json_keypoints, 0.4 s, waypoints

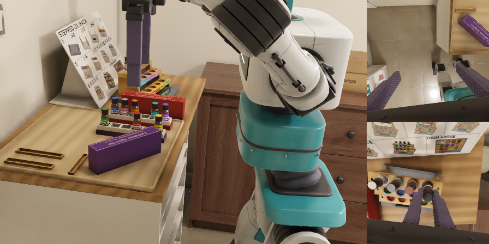R 465 -644 180, 0 0 -100, -32 -95 0, 21. L 370 239 368, 0 0 -100, 0 -100 0, 128. Base. Camera 267 1065 631, 1 -91 -41, -100 -4 6
{"right": {"points": [465.8, -643.3, 299.7, 471.9, -624.0, 179.6, 458.8, -663.1, 179.8]}, "left": {"points": [369.6, 238.9, 488.0, 369.8, 164.8, 368.1, 369.5, 312.8, 368.0]}, "base": [0.0, 0.0, 0.000]}

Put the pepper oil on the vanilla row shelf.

{"right": {"points": [466.0, -642.4, 292.4, 469.9, -629.2, 172.3, 460.9, -656.2, 172.4]}, "left": {"points": [369.6, 238.8, 488.0, 369.8, 164.7, 368.0, 369.6, 312.7, 367.9]}}
